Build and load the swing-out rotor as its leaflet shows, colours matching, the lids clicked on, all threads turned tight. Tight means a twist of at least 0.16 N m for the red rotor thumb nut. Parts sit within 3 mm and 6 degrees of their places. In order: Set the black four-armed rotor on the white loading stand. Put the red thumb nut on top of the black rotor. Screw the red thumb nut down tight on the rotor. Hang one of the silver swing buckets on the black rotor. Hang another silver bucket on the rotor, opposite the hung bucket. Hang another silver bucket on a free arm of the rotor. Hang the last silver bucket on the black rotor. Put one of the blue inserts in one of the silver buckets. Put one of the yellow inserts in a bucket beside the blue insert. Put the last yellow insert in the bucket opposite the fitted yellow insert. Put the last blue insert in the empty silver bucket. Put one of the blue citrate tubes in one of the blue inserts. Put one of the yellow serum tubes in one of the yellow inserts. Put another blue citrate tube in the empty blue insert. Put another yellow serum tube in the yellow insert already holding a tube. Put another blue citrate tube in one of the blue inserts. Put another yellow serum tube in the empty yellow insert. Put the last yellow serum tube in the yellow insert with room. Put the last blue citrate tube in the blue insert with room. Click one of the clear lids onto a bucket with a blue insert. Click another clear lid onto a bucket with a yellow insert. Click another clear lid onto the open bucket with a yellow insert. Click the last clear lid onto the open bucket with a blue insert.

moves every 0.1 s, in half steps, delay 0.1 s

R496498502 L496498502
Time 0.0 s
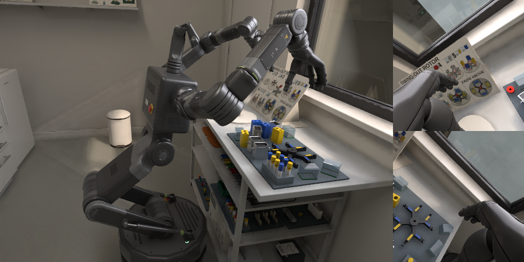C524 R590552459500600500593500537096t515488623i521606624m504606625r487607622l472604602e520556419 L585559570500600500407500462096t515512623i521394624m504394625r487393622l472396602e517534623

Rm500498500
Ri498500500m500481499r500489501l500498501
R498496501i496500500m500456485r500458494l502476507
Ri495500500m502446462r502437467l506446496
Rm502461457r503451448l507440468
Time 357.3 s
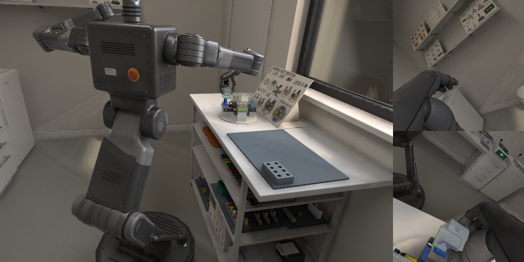C524 R546597600499600499400499493022t516521624i517570625m507545562r490543556l478542550e558544531 L367525636470582549543557430096t515512623i521394624m504394625r487393622l472396602e326532567

R503504510502498499500
R504502500
hold
hold
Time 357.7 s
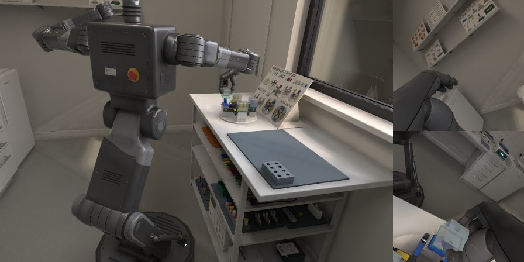C524 R546597602499600500400499492022t516521624i517570625m507545562r490543556l478542550e556544534 L368525635470582549543557430096t515512623i521394624m504394625r487393622l472396602e326532567

hold
hold
R502498495
R501498493
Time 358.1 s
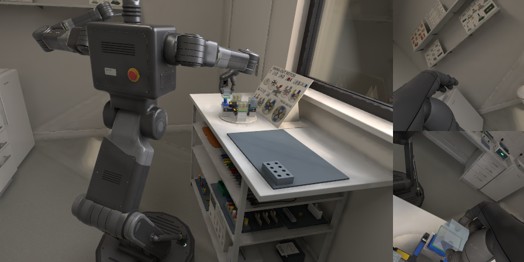C524 R546597602500600500400500492022t516521624i517570625m507545562r490543556l478542550e556544533 L367525635470582549543557430096t515512623i521394624m504394625r487393622l472396602e326532567

hold
hold
Rt504527492i501476492r499500500
R501498497
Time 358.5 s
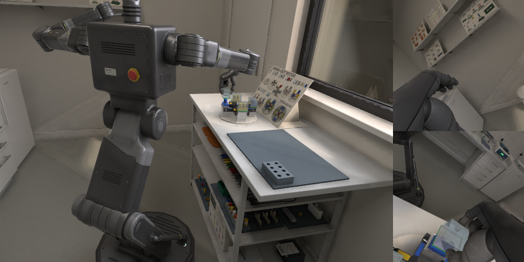C524 R546597601500600500400499492022t517521624i516570625m507545562r490543556l478542550e556544533 L368525635470582549543557430096t515512623i521394624m504394625r487393622l472396602e326532567

hold
R501500497502504499500e508492494
R502506499504506500500t500526493e510498493
R502514499
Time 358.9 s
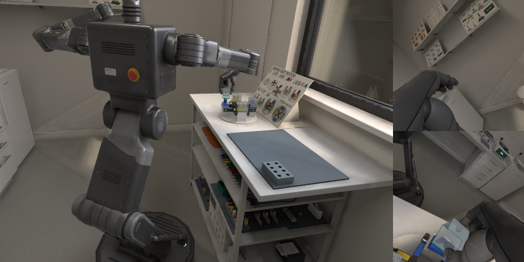C524 R546598602500600501400500494021t519521624i514570625m507545562r490543556l478542550e558544532 L367525635470582549543557430096t515512623i521394624m504394625r487393622l472396602e326532567

R501524497
R501534497
R501538497
R501538497
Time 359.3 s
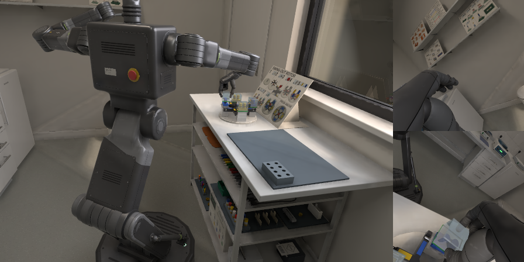C524 R546605602500600501400500495021t518521624i514570625m507545562r490543556l478542550e556547532 L368525635470582549543557430096t515512623i521394624m504394625r487393622l472396602e326532567

R501530497
R501520497t499526492i504476492
R501512497
R501508497
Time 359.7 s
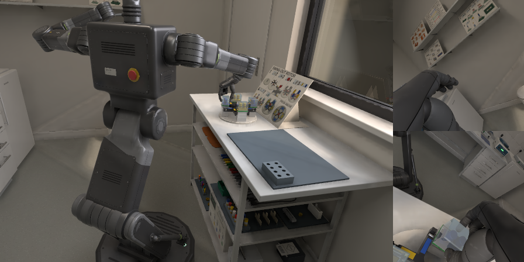C524 R546609602500600502400500495021t518521624i514570625m507545562r490543556l478542550e555549533 L367525635470582549543557430096t515512623i521394624m504394625r487393622l472396602e326532567

hold
hold
R501500497
R501492497t498526493
R501476497
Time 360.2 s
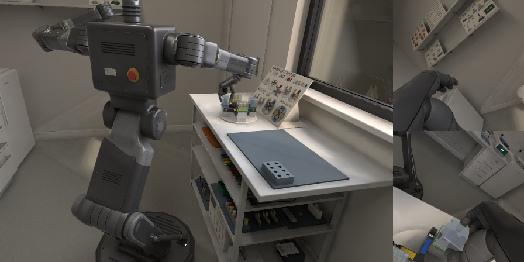C524 R546609602500600502400500495021t516521624i514570625m507545562r490543556l478542550e555549533 L368525635470582549543557430096t515512623i521394624m504394625r487393622l472396602e326532567

R502460499
R501450497
R500450496
R501462497
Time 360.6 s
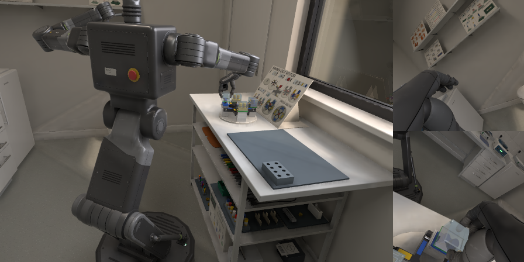C524 R546600602500600502400500495022t514521624i514570625m507545562r490543556l478542550e557546532 L367525635470582549543557430096t515512623i521394624m504394625r487393622l472396602e326532567

R503476496
hold
hold
hold
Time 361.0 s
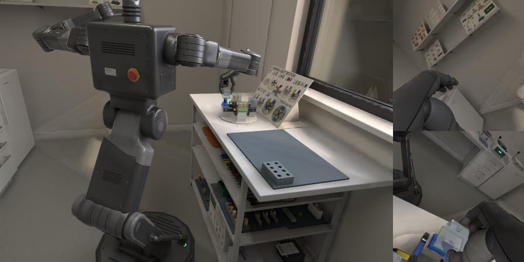C524 R546597602500600501400500495022t514521624i514570625m507545562r490543556l478542550e558544531 L368525635470582549543557430096t515512623i521394624m504394625r487393622l472396602e326532567

R500502496497500499500t503526493
R500506496495500498500
R500516496495500498500
R501524497
R501534497e492508506
